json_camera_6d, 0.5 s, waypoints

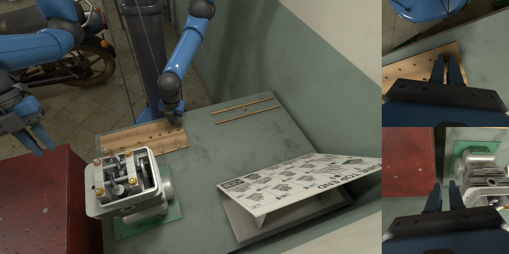R -369 52 488, 21 80 57, 85 -44 29, 20. L -76 -26 848, -1 54 84, 98 18 -11, 12. Base. Camera 714, 1 -54 -84
{"right": {"position": [-0.369, 0.052, 0.488], "rotation": [-0.477, -0.421, 0.771, 0.852, -0.435, 0.290], "gripper": 0.020}, "left": {"position": [-0.076, -0.026, 0.848], "rotation": [0.207, -0.820, 0.534, 0.978, 0.178, -0.106], "gripper": 0.012}, "base": [0.000, 0.000, 0.000]}

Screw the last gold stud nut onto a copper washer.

{"right": {"position": [-0.369, 0.052, 0.488], "rotation": [-0.477, -0.421, 0.771, 0.852, -0.435, 0.290], "gripper": 0.020}, "left": {"position": [-0.154, -0.012, 0.676], "rotation": [-0.357, -0.789, 0.500, 0.934, -0.294, 0.202], "gripper": 0.008}, "base": [0.000, 0.000, 0.000]}
